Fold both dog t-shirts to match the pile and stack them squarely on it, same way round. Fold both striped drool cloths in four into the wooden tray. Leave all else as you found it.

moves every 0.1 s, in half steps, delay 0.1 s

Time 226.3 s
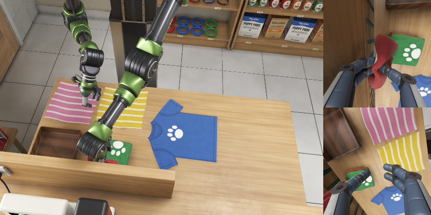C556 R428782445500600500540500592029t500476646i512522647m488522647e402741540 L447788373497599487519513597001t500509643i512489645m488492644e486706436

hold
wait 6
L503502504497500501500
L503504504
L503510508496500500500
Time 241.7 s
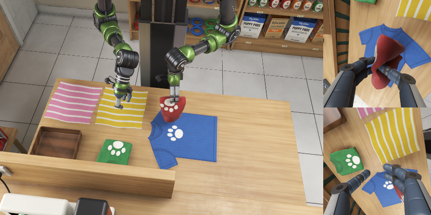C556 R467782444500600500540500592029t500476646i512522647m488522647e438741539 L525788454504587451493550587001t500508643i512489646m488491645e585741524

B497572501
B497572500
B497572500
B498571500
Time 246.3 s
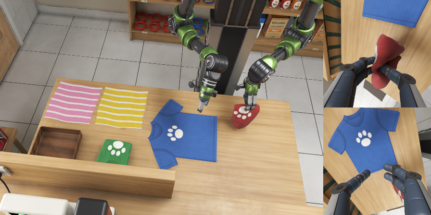C556 R555782442500600500540500592029t500476646i512522647m488522647e529741536 L612795450504589455493545589001t500508643i512490646m488492645e672742521

L500520478506500501500
L502520474
L502518470504500500500
L503520468504500500500
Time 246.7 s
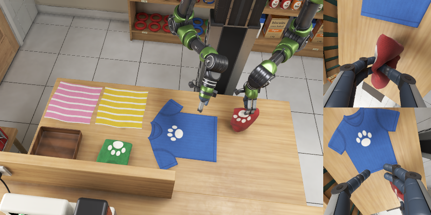C556 R555782442500600500540500592029t500476646i512522647m488522647e529741536 L613798446503591458493542590001t500509643i512490646m488492645e668743520

L503518465504500500500
L503520465504500500500
L503520465504500500500
L504520466506500501500
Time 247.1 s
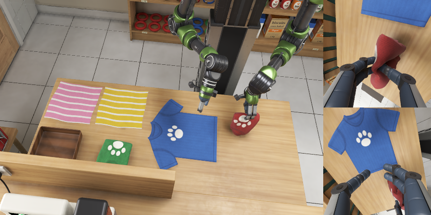C556 R555782442500600500540500592029t500476646i512522647m488522647e529741536 L613802441503592461493540592001t500509643i512490646m488492645e664744517

L503522468506500501500
L502522470506500501500
L501524471507500499500
L503526472507500499500
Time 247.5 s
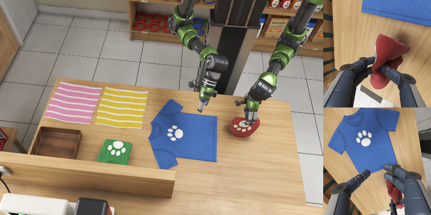C556 R555782442500600500540500592029t500476646i512522647m488522647e529741536 L613805436503593464493536593001t500509643i512490646m488492645e660745513

L503526472507500499500
L503528472507500499500
L503528472509500500500
L502530474509500500500
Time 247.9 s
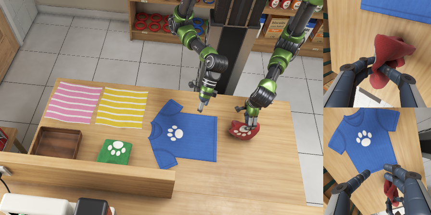C556 R555782442500600500540500592029t500476646i512522647m488522647e529741536 L614809431503595467493533594001t500509643i512490646m488492645e656746509

L502530474509498500500
L502530474509500500500
L502530474508500502500
L501530476511500501500
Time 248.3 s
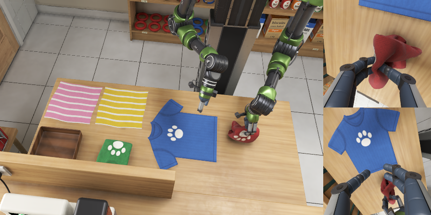C556 R555782442500600500540500592029t500476646i512522647m488522647e529741536 L614814427503596472493528596001t500509643i512490646m488492645e653746503

L501532476511500501500
L501532476513500500500
L503536477515500501500
L502538474517500502500
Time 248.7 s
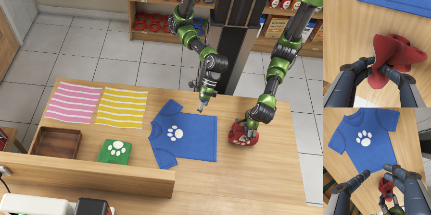C556 R555782442500600500540500592029t500476646i512522647m488522647e529741536 L614819423502598478493522597001t500509643i512490646m488492645e650747497

L504540475519500503500
L504540475520500501500
L503540477520500501500
L502538479520500501500
